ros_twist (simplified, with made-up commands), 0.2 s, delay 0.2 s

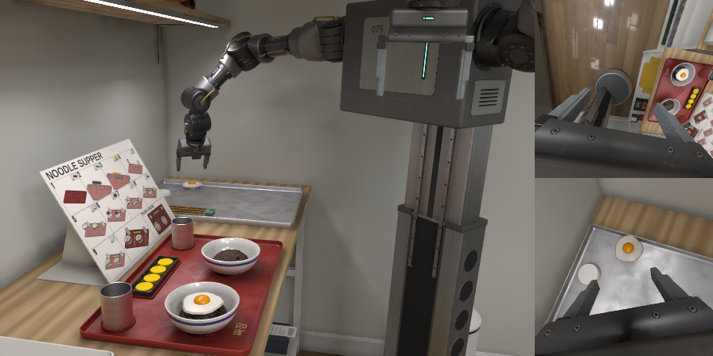R 267 -795 916, -12 -51 -85, -98 22 1, 90. L 359 236 1274, 0 0 -100, 66 -75 0, 110. Base. Camera 979 696 1324, -56 -79 -26, -82 57 2

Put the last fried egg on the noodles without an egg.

right_twist: {linear: {x: -0.058, y: -0.129, z: -0.121}, angular: {x: 0.02, y: 0.01, z: -0.24}}
right_gripper: {position: 0.090}
left_twist: {linear: {x: 0.000, y: 0.000, z: 0.000}, angular: {x: 0.00, y: 0.00, z: 0.00}}
left_gripper: {position: 0.110}
cmd_vel: {linear: {x: 0.000, y: 0.000}, angular: {z: 0.00}}
